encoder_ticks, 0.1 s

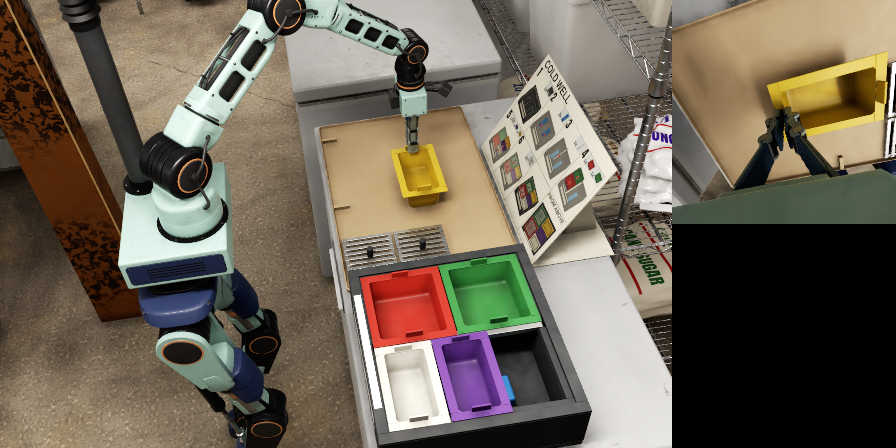R joints -40 52 -18 79 19 51 17, 548 284 86, 0 0 -100, 0 -100 0, 3. Torso joints 431. Base. Camera 289 -1151 1316, 2 70 -72, 99 -12 -9
1590,2643,1840,2952,2260,2628,2238,3,431,0,0,2048

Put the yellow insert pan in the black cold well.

1589,2636,1838,2953,2257,2633,2239,0,431,0,0,2048
